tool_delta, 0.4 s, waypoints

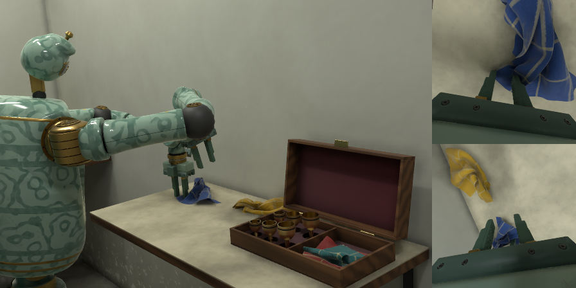R -66 406 1635, 19 97 13, -77 23 -59, 39. L -173 568 1829, 0 100 1, 79 0 -61, 31. Base. Camera 586, -2 21 98, 100 8 0

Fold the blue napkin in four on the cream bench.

R500500500 L500500500500500500497 B500500500
